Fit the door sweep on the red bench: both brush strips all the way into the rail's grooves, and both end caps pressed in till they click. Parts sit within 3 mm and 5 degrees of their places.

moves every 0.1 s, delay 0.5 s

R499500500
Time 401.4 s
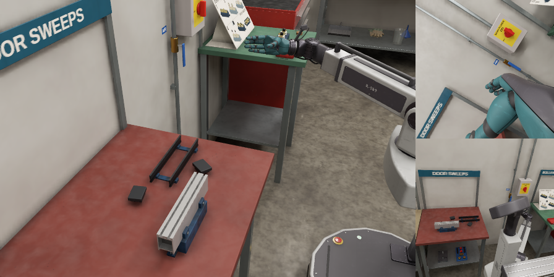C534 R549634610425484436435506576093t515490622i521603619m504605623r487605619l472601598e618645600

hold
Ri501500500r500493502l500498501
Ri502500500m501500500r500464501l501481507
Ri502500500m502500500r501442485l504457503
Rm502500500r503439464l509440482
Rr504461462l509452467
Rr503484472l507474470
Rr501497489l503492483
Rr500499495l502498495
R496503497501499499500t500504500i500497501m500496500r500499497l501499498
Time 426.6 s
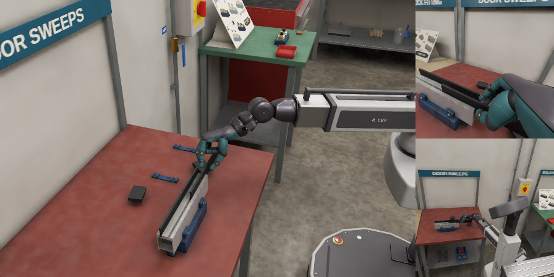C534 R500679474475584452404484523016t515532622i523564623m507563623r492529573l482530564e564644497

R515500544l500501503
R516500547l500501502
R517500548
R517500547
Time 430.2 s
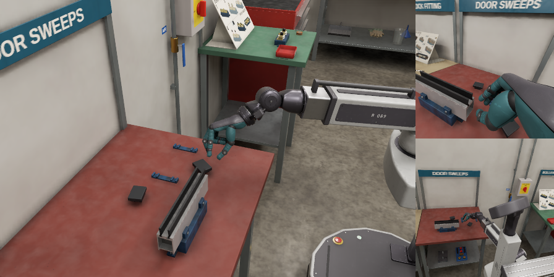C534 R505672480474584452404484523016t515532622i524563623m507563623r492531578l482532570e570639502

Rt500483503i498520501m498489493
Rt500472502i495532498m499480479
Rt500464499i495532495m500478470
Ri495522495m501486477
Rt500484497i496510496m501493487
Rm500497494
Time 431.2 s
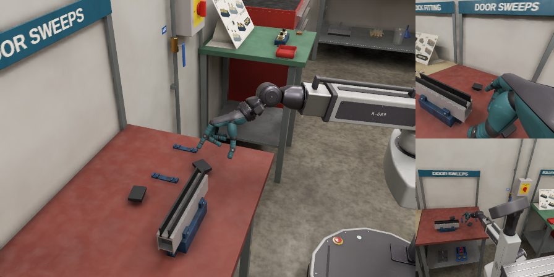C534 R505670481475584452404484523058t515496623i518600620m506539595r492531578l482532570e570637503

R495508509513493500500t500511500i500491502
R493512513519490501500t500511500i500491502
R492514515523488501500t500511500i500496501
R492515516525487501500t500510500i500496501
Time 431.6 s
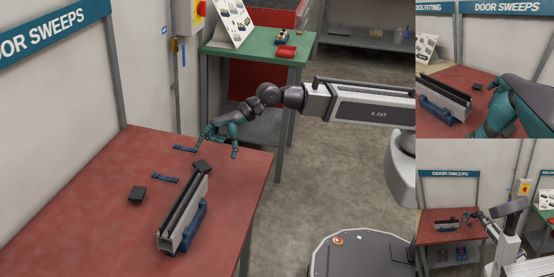C534 R506670481475584452404484523064t515491622i515603618m506536588r492531578l482532570e570637503

R492516516526487501500i500495501
R492517516526487501500t500499500i500492501
R492517516526487501500t500498500i500493501
R493517516526487501500t500499500
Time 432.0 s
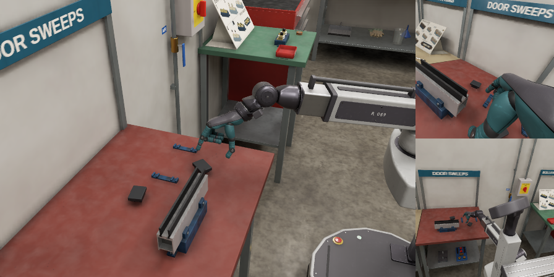C534 R504674485478592467402480509047t515502622i515593621m506536587r492531578l482532570e566637504

R493517516526487501500
R493518516525488501500t500502500
R494520515524488501500t500501500i500497500
R495523513521489501500t500506499i500492500m500500498r500499498l501500499
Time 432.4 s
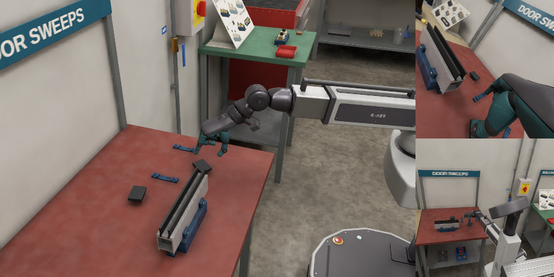C534 R500681493480598500404480481035t515511622i516587622m506536587r492531578l482532570e561639503

R496520508513494501500t500501500i499500500m500501500r499500500l500501500
R498516504
R500509502
hold
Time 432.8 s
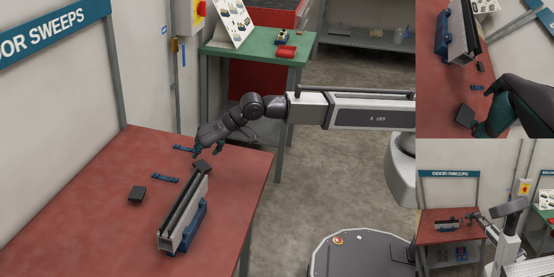C534 R497689501475591533410491457034t515510622i516583623m506536587r492531578l482532570e558645501

hold
Rl501500501
R500501501
R500505500
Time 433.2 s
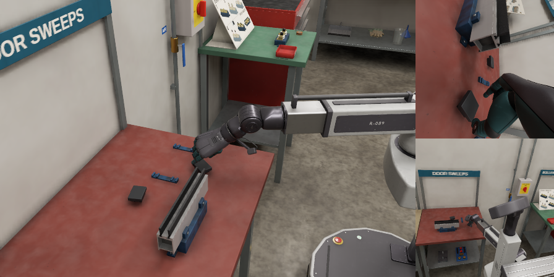C534 R495697505470582549415500447031t515513622i515581623m506536587r491531578l482532570e557653500

R500510500
R500513501
R500513501
R500508501
hold
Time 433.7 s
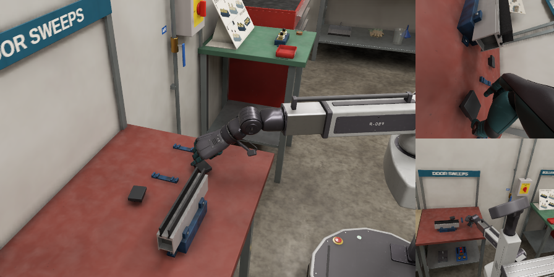C534 R495698505470582548415500447032t515512622i515582623m506537587r491532579l482533571e557654500

hold
Rt500502500i500501500
Rt500505500i500498500
hold
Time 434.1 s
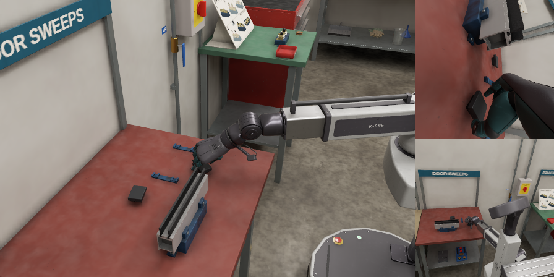C534 R495703504470582548415500447032t515512622i515582623m506537587r491532579l482532571e557658499

Ri500497500
Ri500497500
Ri500497500
Rt500501500i500497500
Rt500502500i500497500
Rt500503500i500496500
Ri500494500
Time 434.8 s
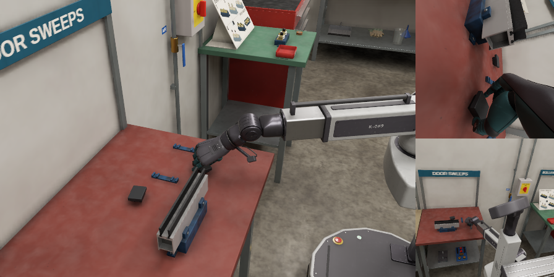C534 R495704504470582548415500447026t515517622i515579623m506537587r491532579l482532571e557659499

Rt500499500
Rt500505499i500493500m500499499r500499498l501500499
Rt501513497i501488498m501498496r501499496l501499496
Rt502519495i502484497l502499496
R500499501i502484497m500498496r500499496l502499496
R500493501t501519496i502481497m500498496r500499496l502499496
R500486501499500500500m500498496r500499496l501499496
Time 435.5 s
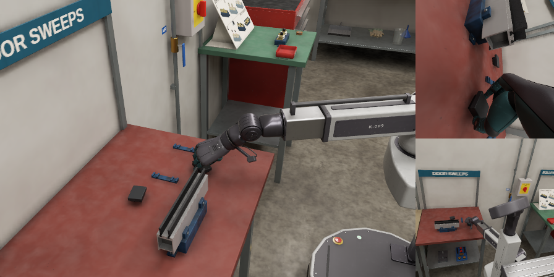C534 R495704504470582548415500447023t515518622i515574623m506537587r491532579l482532571e557658499

R500478499494502499500m500499496r500499496l501499496
R499474497488505499500m500499496r500499496l501499496
R498480496481508498500m500499496r500499496
R498489494476510497500m500499496r500499496l500500498
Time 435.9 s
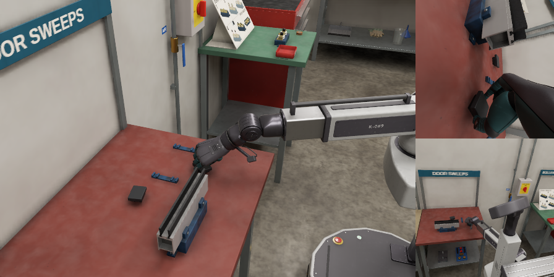C534 R495704504470582548415500447019t516519622i515573623m507535583r492531575l483531566e557658499

R498494494475511497500m500499496r500499496
R499496494474512497500m500499496r500500496l500501499
R499496494474511498500
R499497494474511498500m500500497r500500497l500501499
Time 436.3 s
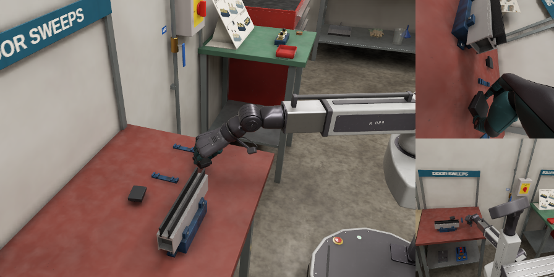C534 R495695503472586542413496450019t515519622i515572623m507533578r492529571l484530561e557651501

R500498494474511497500
R500498494474511497500
R499498494474511497500m500501499r500501497
R499498494474511498500
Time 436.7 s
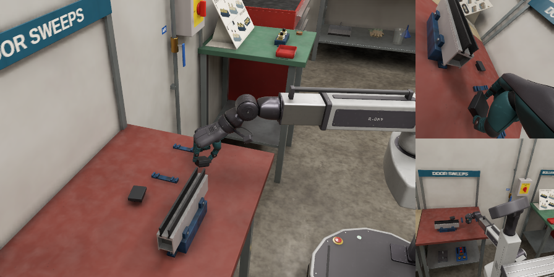C534 R495692499481597511406485469018t515519622i515572623m507532574r492528567l483530558e555647506

R500498494475511498500
R501498494475511497500
R500499493474511497500
R500500492475511498500
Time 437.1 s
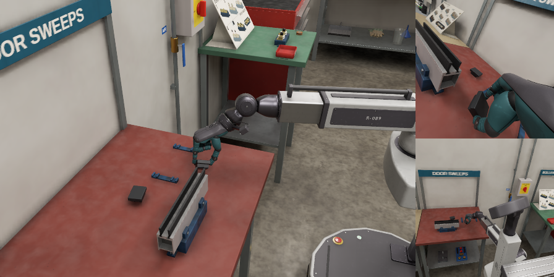C534 R495691494484596476402481492018t515519622i515572623m507532571r492528565l483531557e555649511

R504502487478510498500
R507504482482507498500
R507504483490504499500
R506503487
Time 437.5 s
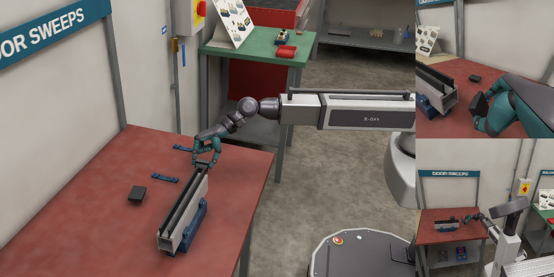C534 R495689490481581444402487516018t515519622i515572623m507533570r492529564l483531556e557654515

R503502493
hold
hold
hold
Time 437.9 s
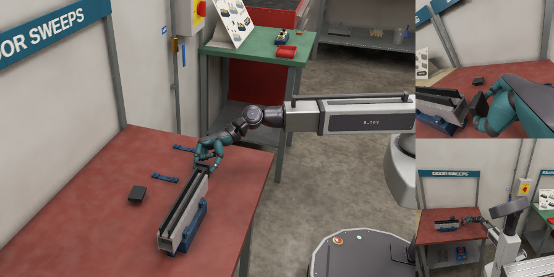C534 R496689483473559424405499532018t515519622i515572623m507533570r492529564l483531556e561661513

R499500500499500500500
R497501498
R496501496
R497500495
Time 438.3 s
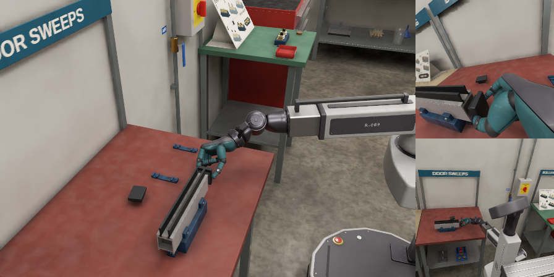C534 R498690479472557423406500534018t515519622i515572623m507533570r492529564l483531556e563662510

R498499495
R498499495499501499500
R498500495
R497501495500500500500
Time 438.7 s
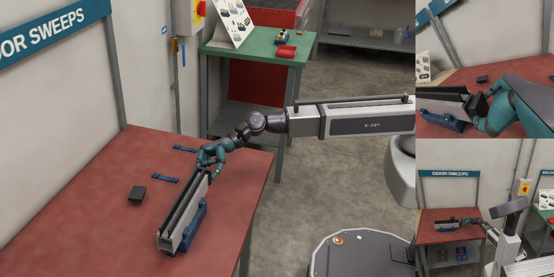C534 R497691478472557422406500534018t515519622i515572623m507533570r492529564l483531556e563662510

R497501494
R498500496
R498500497
R498500497
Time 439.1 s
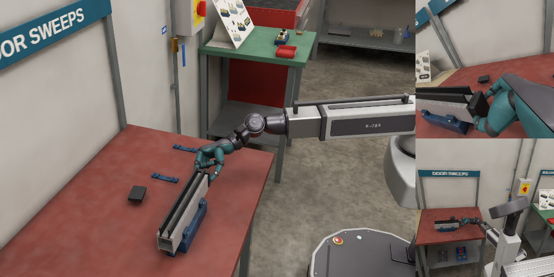C534 R496690476472556422406501534018t515519622i515572623m507533570r492529564l483531556e562662507

hold
hold
R499501499
R500501501
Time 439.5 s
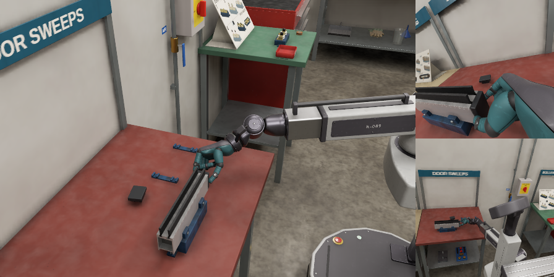C534 R496690474472557422406501534018t514519622i515572623m507533570r492529564l483531556e561662506

R500501502
R500500502
R500500502
hold
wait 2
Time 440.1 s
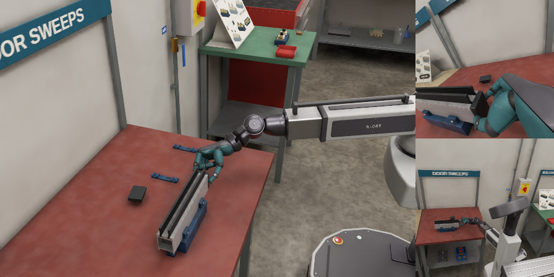C534 R496690474472557422406501534018t515519622i515572623m507533570r492529564l483531556e561662506

Rt501514497i502486498
Rt500505499i500495499r500500499
Rt500499500i500501500r500500501l499500500
Rr499500500l499500500
Rt500499500i500501500r500500499l501500500
Rr500500499l501500500
Rt500497500i500503500
Rt500494500i500507500m500500504r500500503l500500502
Rt500493500i500508500m500501505l500500508
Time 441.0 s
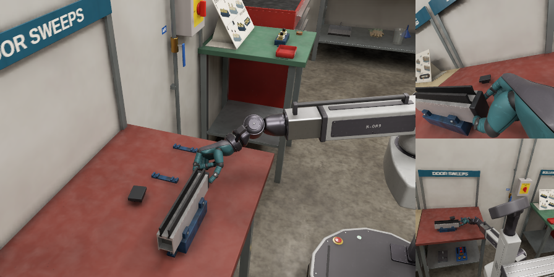C534 R496691474472557422406501534021t515517622i515574623m507533570r492529564l482531556e561662506

Rt500496500m500502511r499501509l500500506
R500499502t499500500i500502500m499502511l500501509
R502497506t500502500m499503510l500501505
R503492511m500501505r500501503l500501505
R505482517m500501503r500501503
R505474521m500501502r500501503
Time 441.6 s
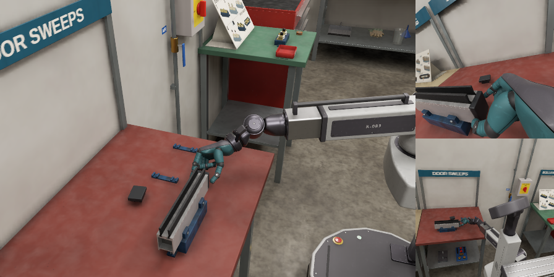C534 R496691474472557422406501534030t515512622i515581623m507533573r492529566l483531559e561662506

R490472515503498499500l500501502
R472474506505496499500l500501502
R458484497507496499500l500501502
R453494492508495498500
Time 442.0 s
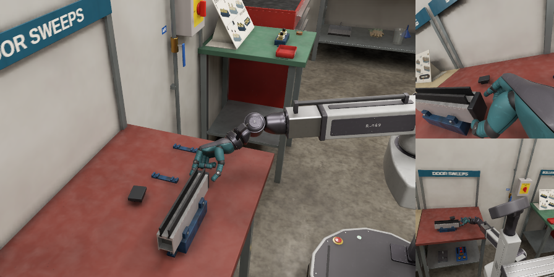C534 R496689476472557422406501534032t515512622i515583623m506536585r491530574l482531566e562661508

R451502490508495498500
R451507491508495498500l500500501
R452511491508496499500
R453516491508496499500
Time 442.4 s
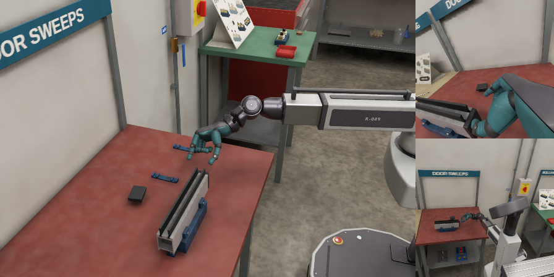C534 R492678482475560424405500531032t515513622i515583623m506536587r491531577l482532569e556650512

R455520491507496499500
R458524491507496499500
R465527492506497499500
R473527495505498499500
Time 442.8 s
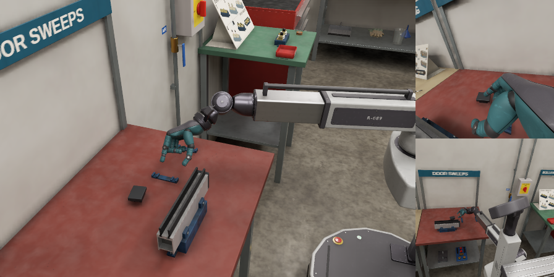C534 R471678478483570431403500524032t515513622i515583623m506536587r491531578l482533570e532646509

R486523498
R496516500
R500507501
hold
